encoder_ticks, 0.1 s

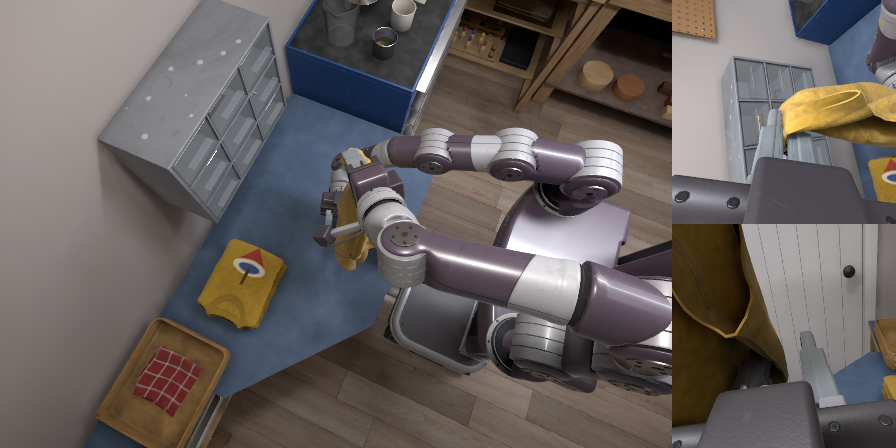R joints -9 93 4 40 -91 -99 43, 514 110 1048, -29 95 10, 96 29 1, 30. L joints 6 -16 32 89 67 51 -174, 497 72 1407, 58 -66 -47, -38 29 -88, 7. Torso joints 838. Base. Camera 396 359 1957, 14 -30 -94, -91 -42 0
1940,3103,2094,2503,1009,920,2538,30,2111,1871,2417,3066,2807,2630,72,7,838,0,0,2048

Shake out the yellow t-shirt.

1933,3101,2095,2504,1014,925,2538,30,2112,1871,2417,3066,2807,2630,72,5,838,0,0,2048
